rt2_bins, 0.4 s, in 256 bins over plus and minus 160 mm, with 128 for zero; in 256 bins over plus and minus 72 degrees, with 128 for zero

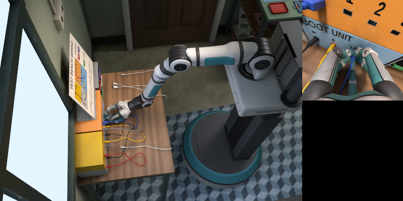R 805 -18 818, 91 13 -39, -12 -82 -56, 14, tips 0 -14 146, 13 -4 145, 9 14 147, -8 11 145, -13 -5 146. Base. Camera 628 781 2360, -5 -49 -87, -99 11 0

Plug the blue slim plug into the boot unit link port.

0 127 128 128 128 128 128 204 128 124 128 132 127 128 130 129 128 123 134 129 124 127 128 128 128 128
